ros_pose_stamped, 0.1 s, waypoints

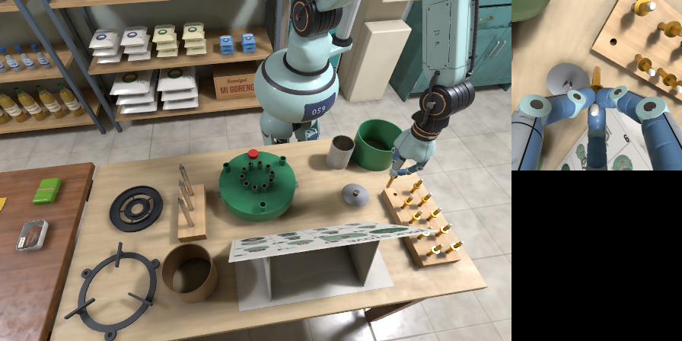R 466 -29 153, 1 0 -100, 92 -38 1, 3, tips 0 -10 145, 6 3 145, -10 6 146. Base. Camera 654 -610 766, -52 30 -80, 52 86 -1
pose: {position: {x: 0.4657, y: -0.0295, z: 0.1535}, orientation: {x: 0.832, y: 0.555, z: 0.003, w: 0.002}}
gripper: {position: 0.0034}
thumb: {thumb_x: 0.0000, thumb_y: -0.0101, thumb_z: 0.1454}
index: {index_x: 0.0064, index_y: 0.0032, index_z: 0.1451}
middle: {middle_x: -0.0103, middle_y: 0.0060, middle_z: 0.1457}
base: {forward: 0.0000, left: 0.0000, turn_left: 0.000}

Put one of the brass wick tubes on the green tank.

pose: {position: {x: 0.4056, y: -0.1100, z: 0.1635}, orientation: {x: 0.833, y: 0.553, z: 0.000, w: -0.002}}
gripper: {position: 0.0000}
thumb: {thumb_x: 0.0000, thumb_y: 0.0032, thumb_z: 0.1377}
index: {index_x: -0.0104, index_y: -0.0058, index_z: 0.1328}
middle: {middle_x: 0.0075, middle_y: -0.0046, middle_z: 0.1339}
base: {forward: -0.0003, left: -0.0001, turn_left: 0.000}
